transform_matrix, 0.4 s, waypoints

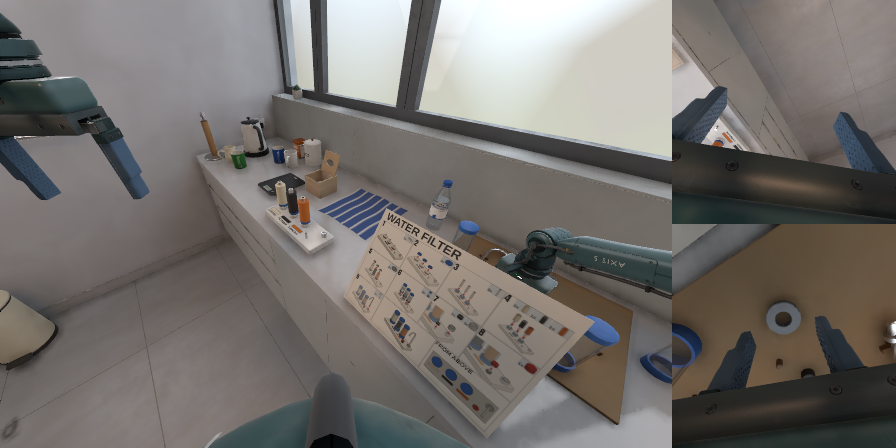R 466 -470 65, 0 0 -100, 91 42 -1, 62. L 379 316 461, 0 0 -100, 0 100 0, 110. Base. Camera 115 -1 606, 79 -1 -62, -1 -100 0
right matrix: -0.425 0.905 -0.004 0.466 0.905 0.425 -0.004 -0.470 -0.002 -0.005 -1.000 0.065; gripper: 0.062
left matrix: -1.000 0.000 0.001 0.379 0.000 1.000 -0.001 0.316 -0.001 -0.001 -1.000 0.461; gripper: 0.110
base: 0.000 0.000 0.000

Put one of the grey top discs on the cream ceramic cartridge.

right matrix: -0.417 0.909 -0.005 0.465 0.909 0.417 -0.004 -0.471 -0.002 -0.006 -1.000 0.022
